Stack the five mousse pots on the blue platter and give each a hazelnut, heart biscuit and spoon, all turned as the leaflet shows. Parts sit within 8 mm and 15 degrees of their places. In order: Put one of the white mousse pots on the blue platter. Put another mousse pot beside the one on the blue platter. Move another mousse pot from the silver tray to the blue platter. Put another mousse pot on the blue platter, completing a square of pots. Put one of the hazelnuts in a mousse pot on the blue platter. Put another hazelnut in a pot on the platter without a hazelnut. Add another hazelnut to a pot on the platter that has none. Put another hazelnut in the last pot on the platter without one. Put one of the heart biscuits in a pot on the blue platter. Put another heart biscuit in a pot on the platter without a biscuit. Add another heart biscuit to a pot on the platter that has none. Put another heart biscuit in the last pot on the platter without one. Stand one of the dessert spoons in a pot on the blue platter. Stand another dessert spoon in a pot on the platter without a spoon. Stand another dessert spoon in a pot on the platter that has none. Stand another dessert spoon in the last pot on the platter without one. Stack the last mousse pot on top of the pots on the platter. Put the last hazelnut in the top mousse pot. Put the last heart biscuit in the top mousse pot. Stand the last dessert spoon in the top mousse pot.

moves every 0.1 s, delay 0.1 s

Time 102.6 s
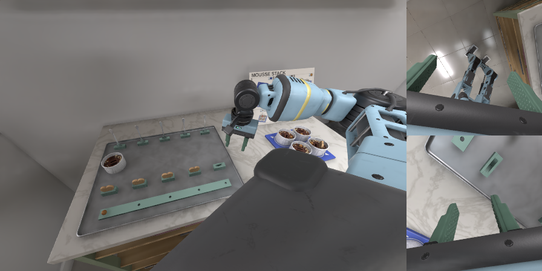C542 R526602343500600500404500529051e602550330 L402551218500600500536500593110e382528151 E461542

R447512488499476500500
R447514489500476500500
R449517489500476500500
R455522490500477500500
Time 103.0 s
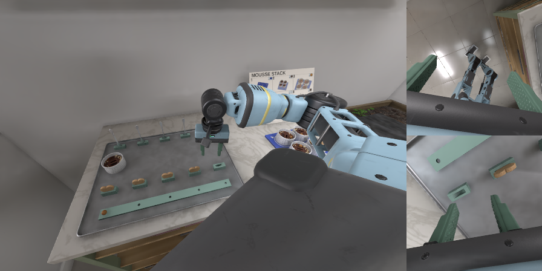C542 R503608338501600500400501493051e580557340 L402551218500600500536500593110e382528151 E461542

R463526492500480501500e464512506
R476526495500488501500
R488521498
R497512499
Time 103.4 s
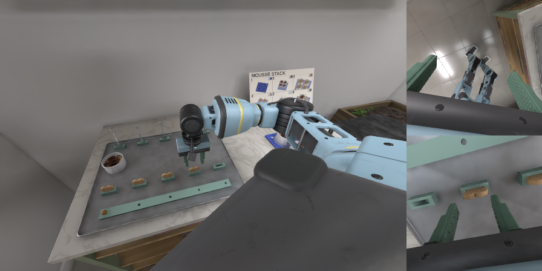C542 R491619336501600500404500474051e569563341 L402551218500600500536500593110e382528151 E461542

R500503500
hold
R500500500500500500500
R500502500
R500509501
